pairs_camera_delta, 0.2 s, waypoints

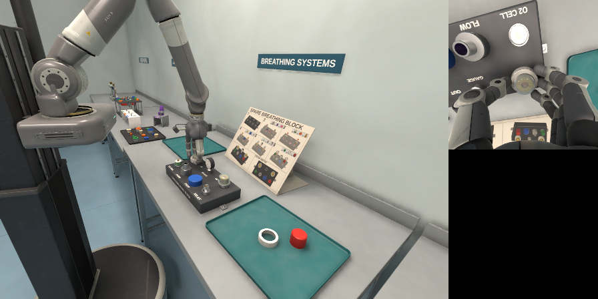R -125 30 954, -6 90 44, -32 -43 85, 50, tips 0 -35 175, 30 28 177, 0 39 179, -30 29 177. Base. Camera 487, 4 -92 -39

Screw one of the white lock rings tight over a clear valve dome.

position x=-1 y=+1 z=+0 rotation rx=-1.1 ry=+25.8 rz=+10.9 grip=-15 thumb thumb_x=+0 thumb_y=+8 thumb_z=-3 index index_x=+0 index_y=+1 index_z=+0 middle middle_x=+0 middle_y=-12 middle_z=-2 ring ring_x=+0 ring_y=+0 ring_z=+0 | base forward=+0 left=+0 turn_left=+0.0
